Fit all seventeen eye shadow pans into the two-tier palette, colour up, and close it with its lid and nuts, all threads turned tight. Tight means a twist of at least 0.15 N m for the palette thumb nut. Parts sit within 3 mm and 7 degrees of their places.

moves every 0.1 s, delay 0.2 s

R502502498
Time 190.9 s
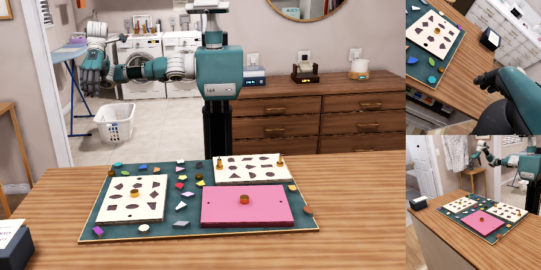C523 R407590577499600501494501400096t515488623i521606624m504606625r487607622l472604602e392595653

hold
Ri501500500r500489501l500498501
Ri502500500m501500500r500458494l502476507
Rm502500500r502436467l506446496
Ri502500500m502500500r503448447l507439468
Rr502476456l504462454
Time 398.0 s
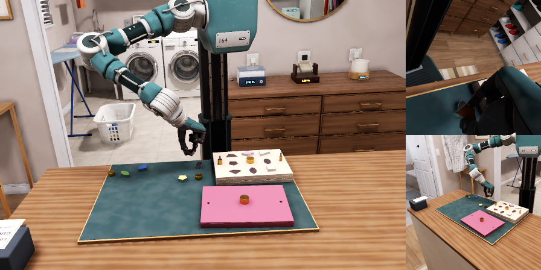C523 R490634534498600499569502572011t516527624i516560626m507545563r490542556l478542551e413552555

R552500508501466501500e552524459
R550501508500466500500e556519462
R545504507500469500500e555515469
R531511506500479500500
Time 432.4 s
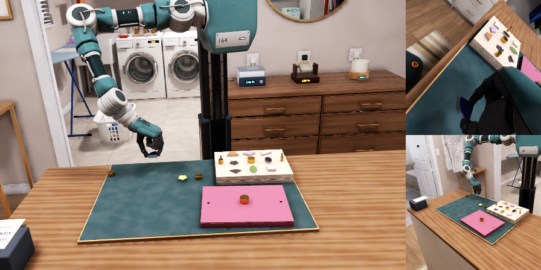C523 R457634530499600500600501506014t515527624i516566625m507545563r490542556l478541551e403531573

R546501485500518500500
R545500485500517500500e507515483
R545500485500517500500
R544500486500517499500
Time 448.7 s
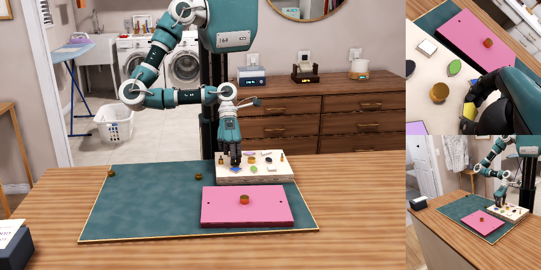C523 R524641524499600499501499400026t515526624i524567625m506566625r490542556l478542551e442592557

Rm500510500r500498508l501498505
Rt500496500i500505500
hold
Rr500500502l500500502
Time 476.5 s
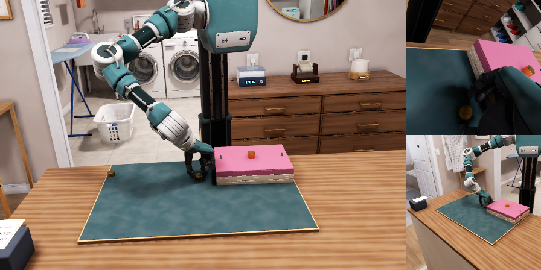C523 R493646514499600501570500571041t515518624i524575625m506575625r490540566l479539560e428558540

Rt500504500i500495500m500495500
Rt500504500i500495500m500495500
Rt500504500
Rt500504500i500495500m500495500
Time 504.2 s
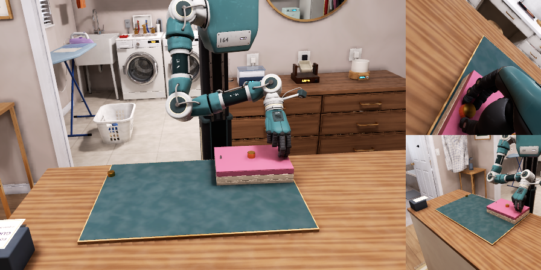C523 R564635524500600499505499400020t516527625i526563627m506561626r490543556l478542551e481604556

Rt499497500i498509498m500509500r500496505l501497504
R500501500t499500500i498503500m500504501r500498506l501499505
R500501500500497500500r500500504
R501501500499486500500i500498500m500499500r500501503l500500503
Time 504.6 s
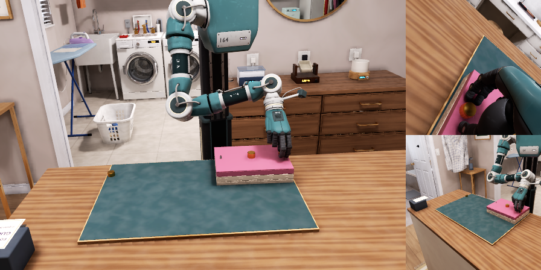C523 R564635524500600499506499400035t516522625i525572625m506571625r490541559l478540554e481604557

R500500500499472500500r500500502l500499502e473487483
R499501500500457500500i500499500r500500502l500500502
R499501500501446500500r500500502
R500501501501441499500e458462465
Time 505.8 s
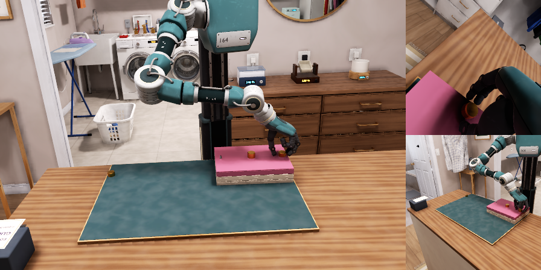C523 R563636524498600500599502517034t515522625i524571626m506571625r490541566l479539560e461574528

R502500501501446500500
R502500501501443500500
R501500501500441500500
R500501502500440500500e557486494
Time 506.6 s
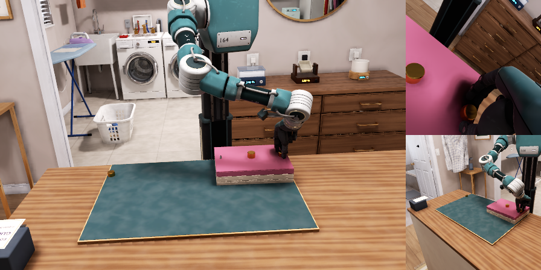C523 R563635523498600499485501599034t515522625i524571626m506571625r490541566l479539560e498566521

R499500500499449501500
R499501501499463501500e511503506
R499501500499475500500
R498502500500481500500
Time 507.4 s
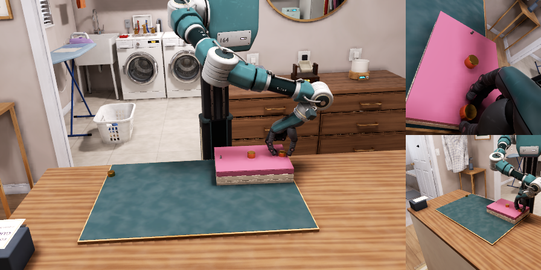C523 R563635522498600498405499531034t515522625i524571626m506571625r490541566l479539560e514563524

Rt500506500i500494500m500495500
hold
Rt500506500i500494500m500495500
Rt500501500i500494500m500495500
Ri500494500m500495500
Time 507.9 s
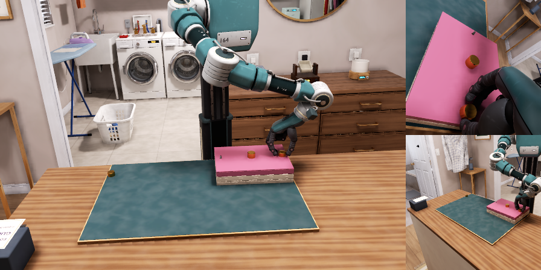C523 R563635522498600498405499530026t515526625i524566626m506567625r490541566l479539560e515563524

Ri500494500m500495500
Ri500499500m500495500
Rt500502499i500497499m500499499
Rt501511497i499494498m500497498r500500499l500500499
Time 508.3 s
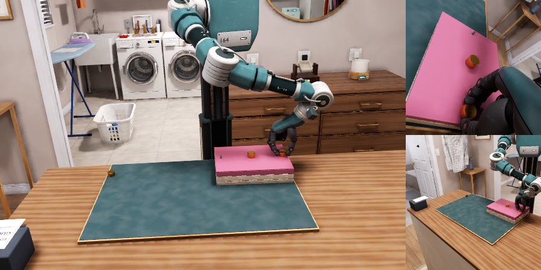C523 R563635522498600498405499530020t515527625i524561626m506562626r490541566l479539560e515563524

Rt501518495i498491497m500494497r500500497l500500497
Rt501516496
Rr500500497l501500497
R499500501i499491497r500500497l501501498
Rl501501498
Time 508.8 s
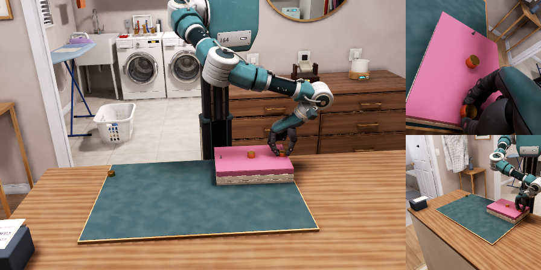C523 R563635522498600498405499530017t515529624i524560626m506561625r490540563l479539557e515563524

Rr500500497l500500498
hold
R499500500500508500500r500500497l500500498
R499500500499521500500
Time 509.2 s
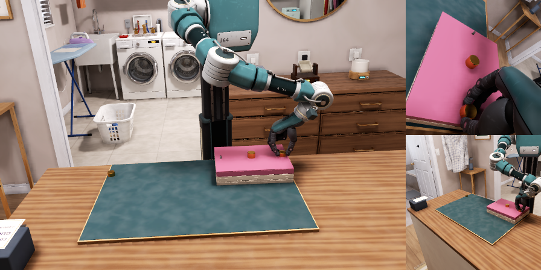C523 R563635522498600498405499530017t515528624i525560626m506561625r490540561l479540555e514563524

R499501501499536500500
R500501501500549500500m499493497r499501498l500501498e482502495
R499500501500557500500
R499500500500559500500t503516496
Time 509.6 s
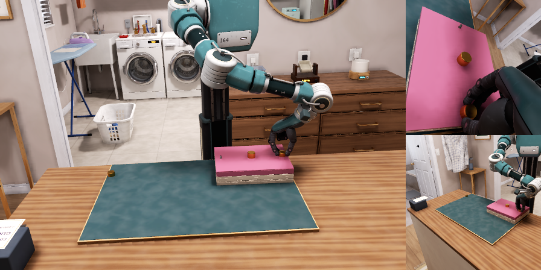C523 R563635522498600497417500555017t514529624i525559626m506561625r491540558l479540553e512565524

R499500501500559499500t504517495i497491497m500492496r500502499l500501499e453511496
R499500501500559499500t505519494i497490496m500491496
R499500501500559499500t505520494i497489496
R499500500500559500500
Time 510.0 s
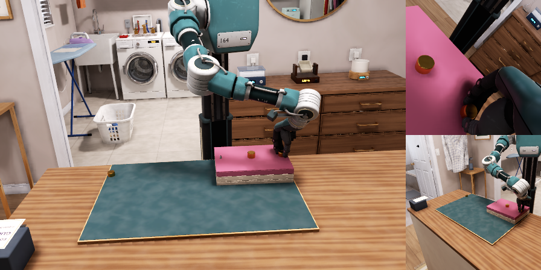C523 R563636523497600498484501599016t513529624i524559626m506561625r490541556l478541551e498569522

R498500500499559500500
R498500501499558500500
R499500501499554499500
R499500501499549499500e466499509
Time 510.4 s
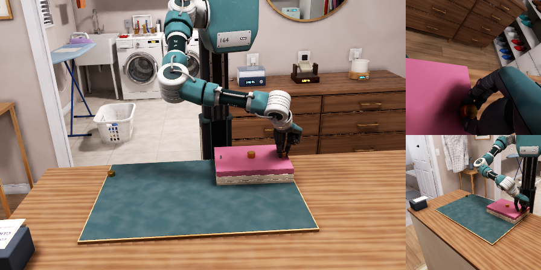C523 R563636523497600500564502577016t514530624i524560626m506561625r490543556l478542551e476574525

R499500502499545499500t506519494i498488496m500490496
R499500502499544499500
R500499502499545500500
R500499502499547500500
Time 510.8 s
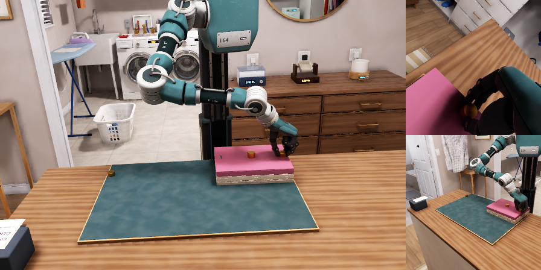C523 R563636523498600500599502515015t514531624i524560626m506561625r490543556l478542551e461576529

R500500502499552500500t505518494i497486495m500489495
R500500502499557500500
R500500502499560501500
R500500502499556501500
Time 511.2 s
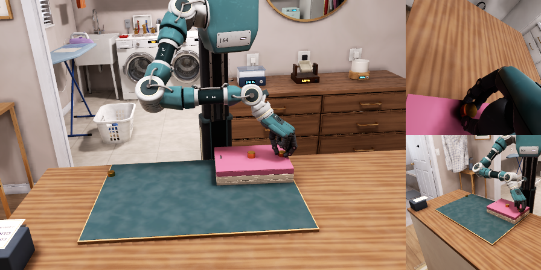C523 R564636524500600501586501450015t515531624i525561626m506561625r490543556l478542551e460588540

R500500502499542501500
R499500502499529501500
R499500501500521501500e522506507
R499500501500516501500
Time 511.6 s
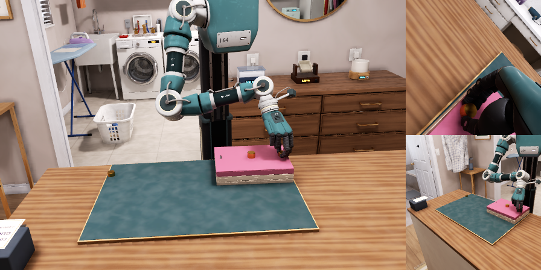C523 R564635524501600499529499404015t516530624i525560626m506561625r490543556l478542551e474602554

R499500502499509501500t503518494m500491496
Rt502513496i497489496m500494497
R500500502500500501500t502514496m500493497
Rt503516495i496487496m499492497
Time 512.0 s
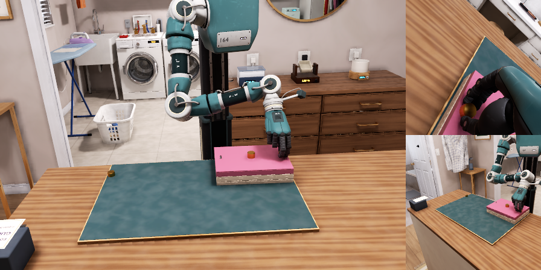C523 R564635523500600499506498400015t516530624i525560626m506560625r490543556l478542551e480604557

Rt502511497i498492497m500495498
Rt500503499i500498499m500499499
Rt500499500i501500500m501501500
R500499501t500498500i500501500m500501500
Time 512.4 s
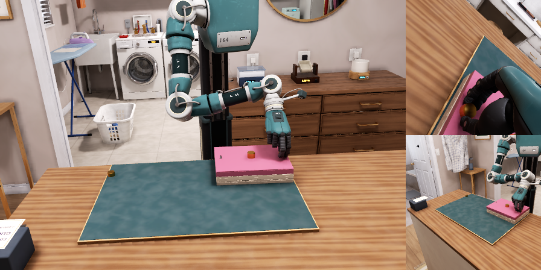C523 R564635523500600499506499400016t516530624i524561626m506560625r490543556l478542551e481604557

Rt500498500i500502500m500501500
R500500501t500497500i499502500m500502500
Rt500494500i500509499m500507499r500499502l500499501
Rt499495500i499509499m500510499r500497503l501497503
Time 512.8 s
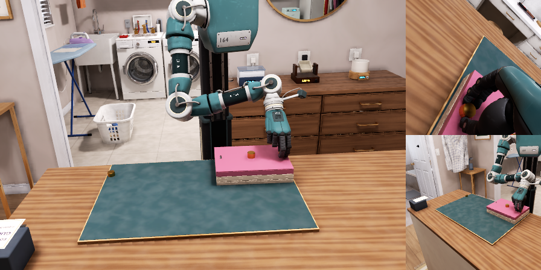C523 R564635523500600499506499400021t516527624i526563626m506563626r490543556l478542551e481604557

Rt499497500i499506499m500507500r500498506l500499504
Rm500502501r500499504l500499503
R500501500500496500500l501500506
R500501500500485500500m500499500r500500502
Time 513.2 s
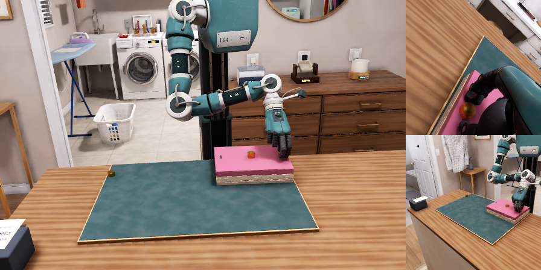C523 R564635524500600499506499400034t516522624i525572625m506572625r490540559l478540553e481604557

R500500500500471500500r500500502
R500501500500456499500r500500502e459478475
R500501500500445499500r500500502
R499501501500441500500r500500502
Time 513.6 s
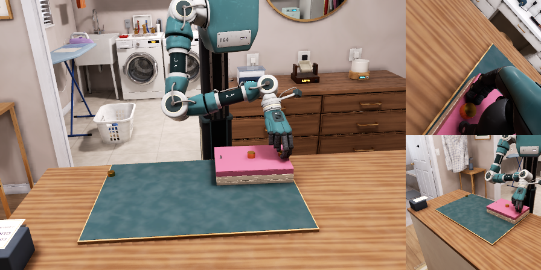C523 R564635524499600499527499404034t515522624i524571625m506571625r490540563l479539559e475602554

R500500501500442499500r500500502
R501500501501446499500
R501500500501450499500
R502500501501453499500
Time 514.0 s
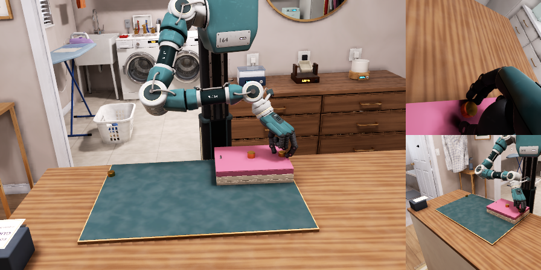C523 R563636524498600499588501452034t515522624i524571625m506571625r490540565l479540559e460589540

R502500501500455499500e513467471
R502499501500455500500
R501500500500453500500
R501500501501450500500
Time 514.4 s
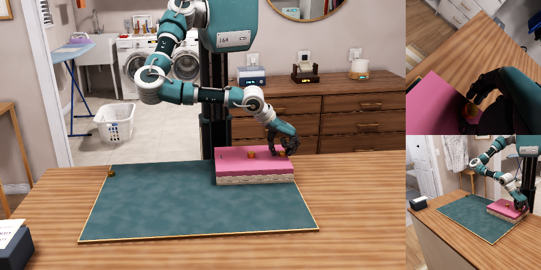C523 R563636524498600500599502510034t515522624i524571625m506571625r490540566l479540559e461574528

R501500501501446500500
R501500502500442500500
R501501502500440500500
R501501501500440501500e558485494
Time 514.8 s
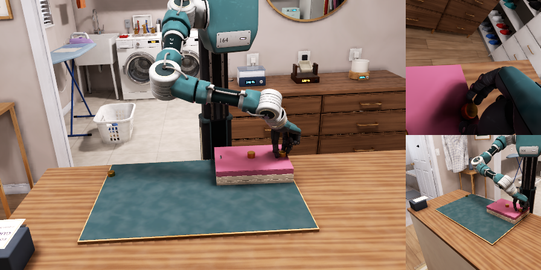C523 R563636523498600499563502578034t515522624i524571625m506571625r490540566l479540559e476571523

R501501501500441501500e558478495
R500501501499441501500
R499501501499447501500
R499501500499457501500
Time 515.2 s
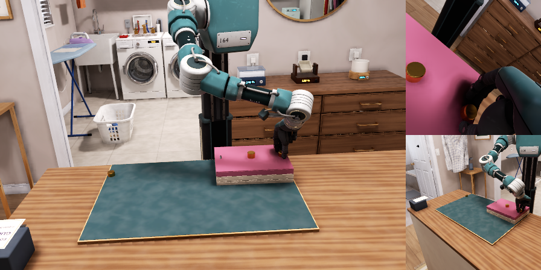C523 R563636523498600499483501599034t515522624i524571625m506571625r490540566l479540559e499566521

R499501500499468501500
R499501500500478500500e510498502
R499501500500487500500
hold
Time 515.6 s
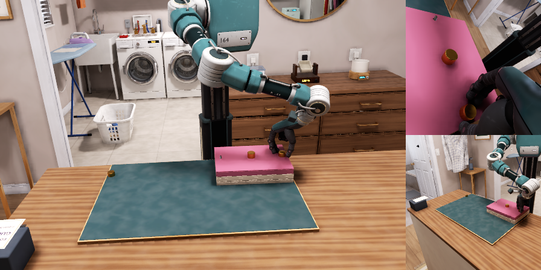C523 R563635522498600498428500569034t515522624i524571625m506571625r490540566l479540559e511562523

hold
R500500500t500501500m500499500
Rt500505500i500496500m500495500
hold
Rt500505500i500496500m500495500
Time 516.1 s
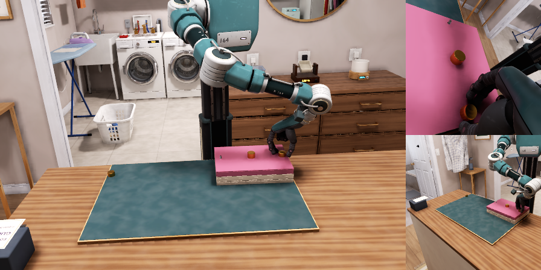C523 R563635522498600498420499560034t515522624i524571625m506571625r490540566l479540559e512563523

Rt500504500i500496500m500495500
R499500501500502500500t499504500i500496500m500495500
R499500501500513500500t499500500i500496500m500495500
R499501501500527500500i499495500m500499500
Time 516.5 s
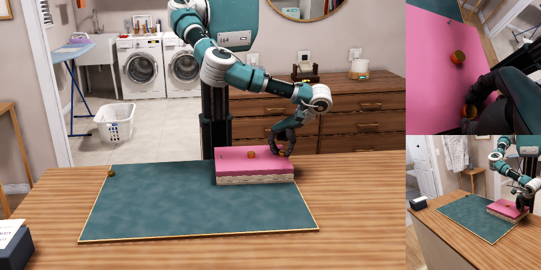C523 R563635522498600498420500560023t516528625i524567625m506565625r490540566l479540559e513563523

R499501500500542500500i500495500
R499501500500553500500i500495500
R499501500500558500500t501508498i499497499m500495498
R499501501500559500500t502521494i498492497m499489496r500500498l500500498e447510498
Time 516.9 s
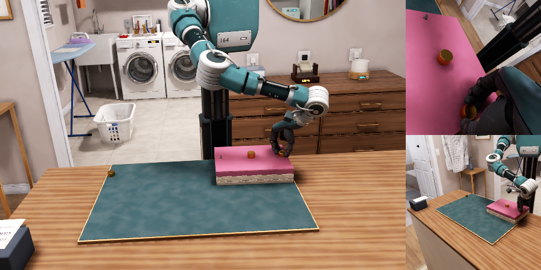C523 R563635522497600498446500584020t515527625i524562626m507563626r490540566l479540559e507565523

R500501501499559500500t504531488i497487494m499483492r500500497
R500500500499558500500t504532487i497485494m499482491l500500497
R500500500500551499500m499481491r500500497
R500500500500542499500r500500497l501500498e460502507
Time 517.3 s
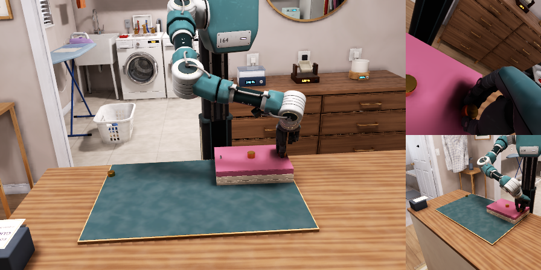C523 R563636523497600499527502596015t515531624i524560625m506562626r490540564l479540558e487571522

R500500500500533500500l501501498
R500500500499526500500r500500497l500501498
R500500500499522500500
R500500500499521500500t503531487r500501497l500500498
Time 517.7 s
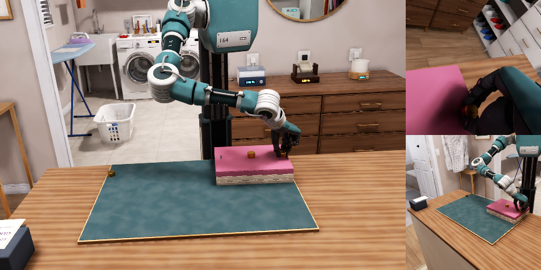C523 R563636523498600500579501562015t515531624i523560625m507562626r490540561l479540555e470574525

R500500500500521500500
R500500500499521500500l500501498
R500500500499522501500
R500500500499522501500r499501499
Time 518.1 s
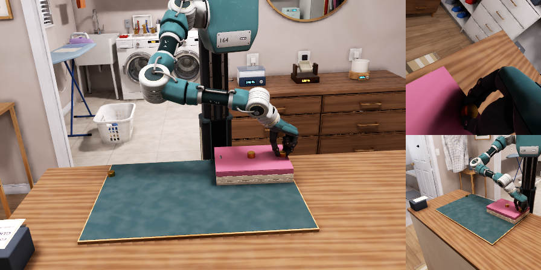C523 R563636524499600501594501534015t515531624i523560625m507562626r490541558l479540553e464575527

R500500499500522500500
R500500499500522500500
R500499499499522501500r500501499l500500499
R500499500499521501500
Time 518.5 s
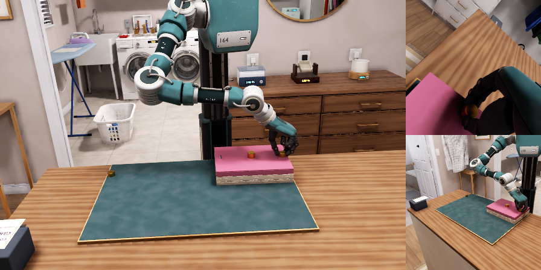C523 R563636524499600500600501507015t515531624i523560625m507562626r490541557l478542552e460577531

R500499501500521500500
R500499501500522500500
R500499501500522500500
R500499502500522500500
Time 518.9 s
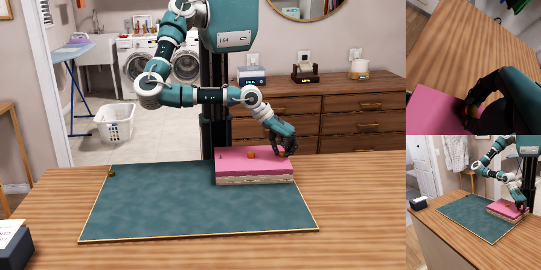C523 R563636524499600500596501473015t515531624i523560625m507562626r490542556l478542551e458583536

R500499502500522501500
R500499502500522501500i498487495m498480490r500501500e511512509
R500499501500522501500
R500499501500521500500
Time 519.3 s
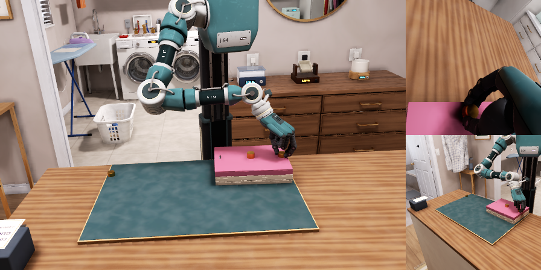C523 R564636524500600500583500444015t513531624i523559625m507563626r490542556l478542551e460590542

R500499501500521500500
R500499501499522500500t508531487m497478489
R500499501500522501500
R500499502500522501500t511531487i498490496m495477488
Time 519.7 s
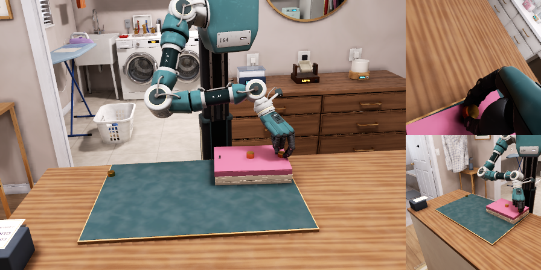C523 R564636524500600500562500422014t510532624i523558625m508564626r490543556l478542551e465596547

R500499502500522501500e521509507
R499500502500521500500t514531486i498491496m493476487
R499500501500516500500
R499500502500511501500t516531487m493475487
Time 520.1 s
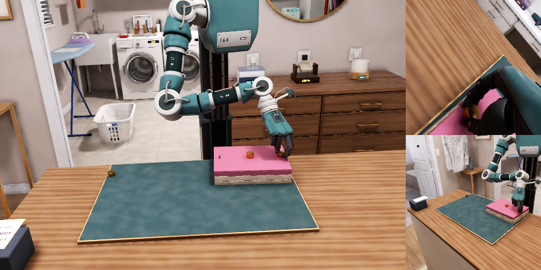C523 R564635523500600499535499406013t508532623i524557624m512564626r490543556l478542551e473601552

R499500501501508501500
R499501501500499500500
Rt517532486i498493497
hold
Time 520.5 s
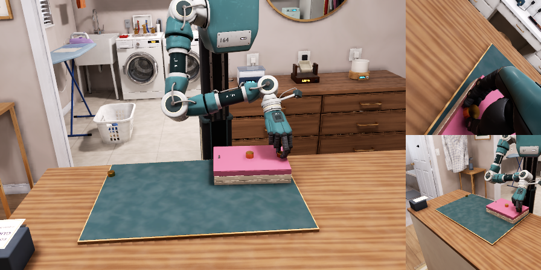C523 R564635523500600498518498402014t508532623i524556624m509564626r490543556l478542551e477603554

hold
hold
Rt514526490i498493498m496479490
Rt505510497i499497499m498492497
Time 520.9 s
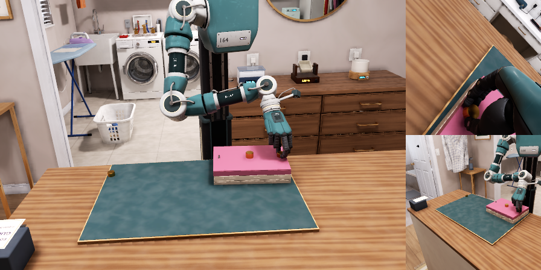C523 R564635523500600498522498402014t510532624i524557624m509564626r490543556l478542551e476603554

R500500501t499500500i500501500m501500500
Rt498499500m503501500
Rt499499500i500502500m501501500
Rt500499500i500502500m501502500
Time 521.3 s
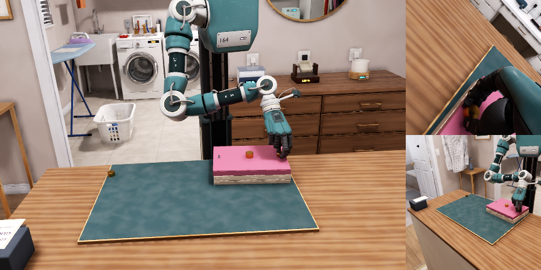C523 R564635523500600498522498402016t511530624i524558625m507565626r490543556l478542551e476603554

Rt501495500i500506500m500504500r500499501l500500501
Rt503490500i500513500m499509499r500498503l500499504
Rt504486500i500518501m498513499r500499503l500499503
Rm498509499r500498506l501498505
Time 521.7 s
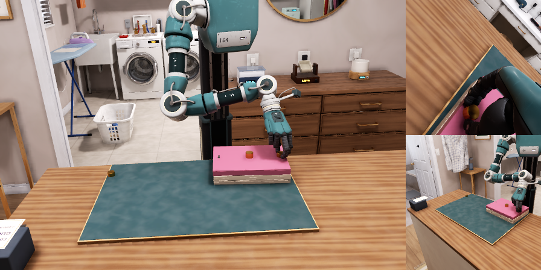C523 R564635523500600498521498402024t510526624i524562625m509569626r490543556l478542551e476603554

Rt502494500r500500504l501500503
Rr500499503l500500503
Rt501500500r500500502l500500502
Rr500500502
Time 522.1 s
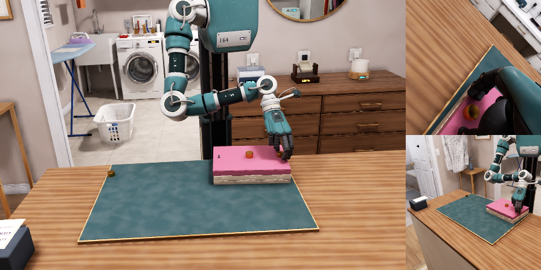C523 R564635523500600498521498402050t514514624i524579626m507579625r490541562l478540557e476603554

Rr500500502
Rr500500502l501500501
R500499501
R494491501500498500500
R486483501500495500500l500499501
R467485501500488500500
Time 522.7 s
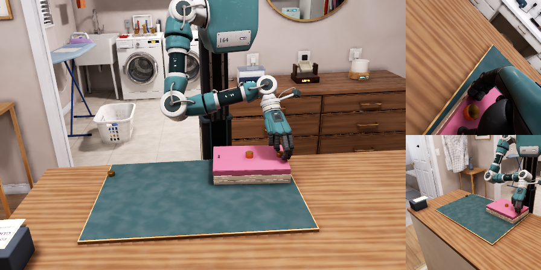C523 R564635523500600498521498402049t515515624i524579626m507579625r490541565l479540559e476603554

R448493502500482500500e432477495
R437498502499478500500e416465500
R435499503499477500500e415454505
R437500504500477501500
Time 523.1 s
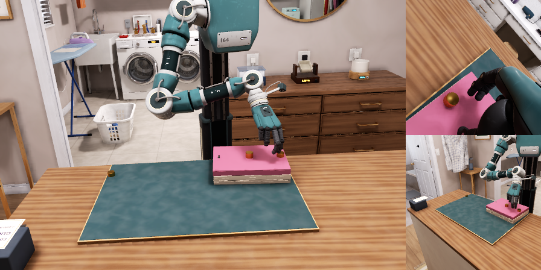C523 R552630524500600498536499407050t515515624i524579626m507579625r490541566l479539560e460598552

R438501504500477501500
R438501503500477501500
R438501503500477500500
R439501503501477500500
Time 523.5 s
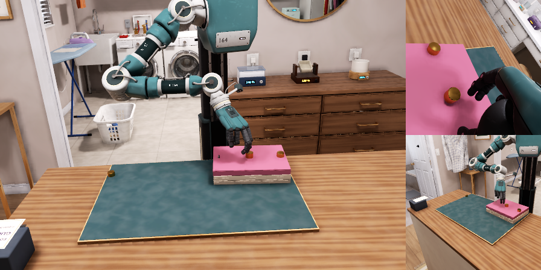C523 R524629524500600498564499424050t515515624i524579626m507579625r490541566l479539560e427577556

R440501502501477501500
R448501501500481501500
R458501501500485500500
R464502502500486500500
